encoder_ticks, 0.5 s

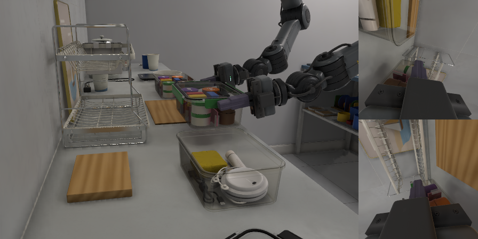R joints -29 9 -40 96 41 13 95, 342 -95 121, 98 2 -21, -21 -1 -98, 0. L joints -39 5 -13 102 9 16 90, 352 178 124, 98 -9 -20, 20 -2 98, 0. Torso joints 697. Base. Camera 631 916 324, -21 -93 -29, -98 22 0
1714,2154,1591,3135,2511,2200,3129,0,1605,2107,1900,3210,2150,2226,3068,0,697,0,0,2048

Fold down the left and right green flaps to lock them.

1690,2245,1634,3224,2462,2163,3173,0,1626,2050,1824,3223,2152,2191,2995,0,697,0,0,2048
